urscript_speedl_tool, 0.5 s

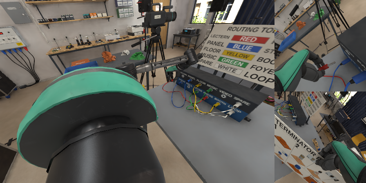R 623 107 -200, -6 100 -2, 41 4 91, 0, tips 16 40 125, 22 53 126, 3 51 123, -12 49 121, -27 49 108. L 224 373 564, 3 100 2, 47 1 -88, 9, tips 15 -34 124, 24 -58 126, 6 -60 125, -10 -42 56, -22 -42 51. Base. Head 69 37. Camera 479, -6 63 77, 100 9 0

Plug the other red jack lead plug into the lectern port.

speedl(in_tool([0.000, 0.000, 0.000, 0.00, 0.00, 0.00]), a=5) # right
rq_move(255) # right
set_thumb([0.000, 0.000, 0.000]) # right
set_index([0.000, 0.000, 0.000]) # right
set_middle([-0.002, 0.004, 0.004]) # right
set_ring([0.001, -0.003, 0.000]) # right
set_little([0.000, 0.000, 0.000]) # right
speedl(in_tool([0.082, -0.003, 0.001, -0.01, 0.01, -0.14]), a=5) # left
rq_move(255) # left
set_thumb([0.004, 0.002, 0.000]) # left
set_index([0.000, 0.000, 0.000]) # left
set_middle([0.000, 0.000, 0.000]) # left
set_ring([0.000, 0.000, 0.000]) # left
set_little([0.000, 0.000, 0.000]) # left
set_base([0.000, 0.000, 0.000])
set_head([0.00, 0.00])
